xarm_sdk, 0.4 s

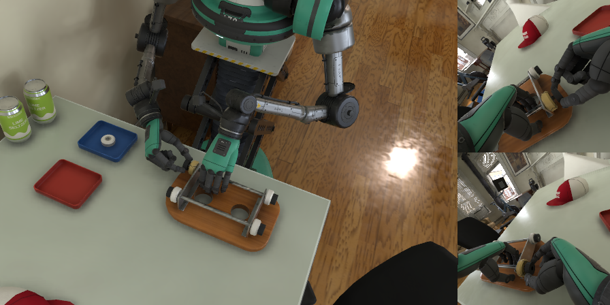R 438 25 56, -4 89 -46, 100 0 -8, 13, tips 15 27 124, 15 66 126, 7 43 74, -10 40 66, -22 39 60. L 440 102 32, 0 -1 -100, -100 0 0, 22, tips 15 -29 124, 21 -66 125, 5 -66 125, -12 -66 122, -28 -68 109. Camera 1058 320 837, -66 -19 -73, -38 92 10
right.set_servo_cartesian([438.2, 24.8, 56.2, -170.2, -62.1, 81.3])
right.set_gripper_position(111)
right.move_thumb(15.4, 27.0, 124.1)
right.move_index(14.9, 65.9, 125.7)
right.move_middle(6.6, 43.2, 74.1)
right.move_ring(-10.2, 40.1, 66.2)
right.move_little(-21.6, 38.8, 59.6)
left.set_servo_cartesian([439.9, 101.9, 32.2, -179.9, -0.9, -89.9])
left.set_gripper_position(197)
left.move_thumb(15.1, -28.7, 124.0)
left.move_index(21.0, -66.2, 125.1)
left.move_middle(4.5, -65.8, 125.1)
left.move_ring(-12.5, -66.4, 121.7)
left.move_little(-27.7, -68.1, 109.2)

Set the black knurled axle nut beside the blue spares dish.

right.set_servo_cartesian([439.6, 25.2, 55.3, -170.0, -62.1, 81.1])
right.set_gripper_position(0)
right.move_thumb(16.2, 43.3, 119.7)
right.move_index(17.4, 48.8, 120.5)
right.move_middle(6.6, 43.2, 71.6)
right.move_ring(-10.2, 40.1, 63.7)
right.move_little(-20.6, 38.8, 56.6)
left.set_servo_cartesian([437.3, 103.0, 16.3, -180.4, -0.3, -89.9])
left.set_gripper_position(290)
left.move_thumb(14.1, -18.8, 126.0)
left.move_index(20.9, -66.2, 125.7)
left.move_middle(4.2, -66.3, 126.2)
left.move_ring(-12.5, -66.3, 121.7)
left.move_little(-27.6, -67.9, 109.2)
